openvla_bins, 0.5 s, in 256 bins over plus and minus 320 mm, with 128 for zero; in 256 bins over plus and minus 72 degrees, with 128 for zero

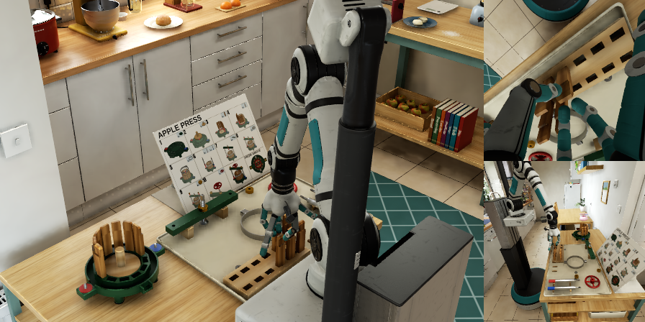R 110 204 1800, 0 86 51, -71 -36 60, 22, tips 0 -19 147, 113 -37 129, 11 15 146, -11 15 147, -113 -37 129. Base. Camera 1251, 0 -85 -52

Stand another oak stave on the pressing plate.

128 132 130 128 128 128 36 128 128 128 128 128 128 128 128 128 128 128 128 128 128 128 128 128 128
